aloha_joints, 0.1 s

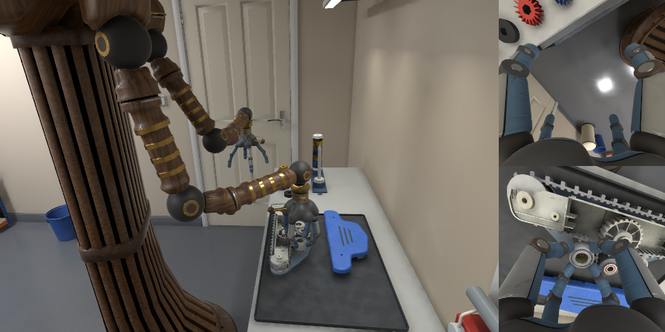R joints 44 9 -63 90 9 -94 -23, 566 -136 69, 0 1 -100, 73 68 0, 46, tips 0 -33 179, 33 0 179, 1 33 179, -33 0 179. L joints -27 28 88 98 -29 -98 24, 481 552 143, 0 0 -100, 0 -100 0, 195, tips 0 110 179, 110 0 179, 0 -110 179, -110 0 179. Torso joints 622. Base. Camera 252 -1084 775, 13 92 -37, 98 -17 -6
[-0.466, 0.494, 1.542, 1.712, -0.498, -1.709, 0.424, 1.00, 0.000, 0.110, 0.179, 0.110, 0.000, 0.179, 0.000, -0.110, 0.179, -0.110, 0.000, 0.179, 0.759, 0.162, -1.107, 1.579, 0.149, -1.646, -0.398, 0.23, 0.000, -0.033, 0.179, 0.033, 0.000, 0.179, 0.001, 0.033, 0.179, -0.033, 0.000, 0.179, 0.622, 0.000, 0.000, 0.000]

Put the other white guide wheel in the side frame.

[-0.466, 0.494, 1.542, 1.713, -0.498, -1.709, 0.424, 1.00, 0.000, 0.110, 0.179, 0.110, 0.000, 0.179, 0.000, -0.110, 0.179, -0.110, 0.000, 0.179, 0.759, 0.161, -1.107, 1.588, 0.147, -1.653, -0.397, 0.24, 0.000, -0.033, 0.179, 0.033, 0.001, 0.179, 0.001, 0.033, 0.179, -0.033, 0.000, 0.179, 0.622, 0.000, 0.000, 0.000]
